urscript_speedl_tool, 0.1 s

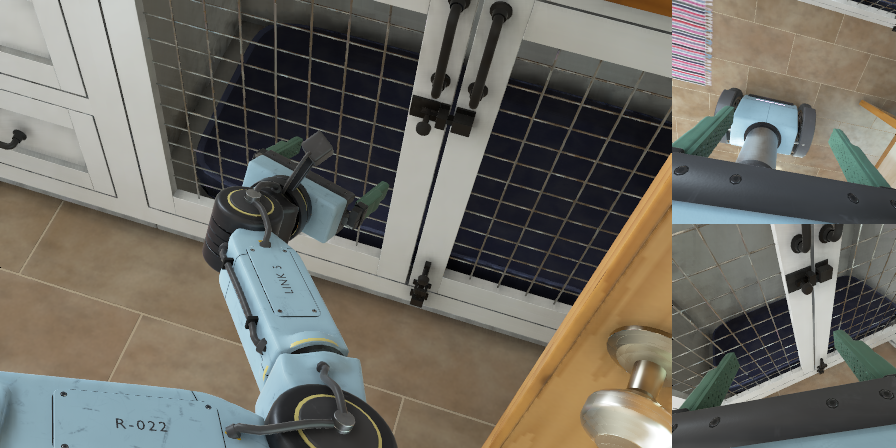R 43 800 588, 47 49 74, 85 -1 -53, 110. L -376 605 533, 0 100 0, 95 0 -30, 110. Camera 1453, 5 84 54, 100 -5 0

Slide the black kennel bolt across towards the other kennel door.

halt
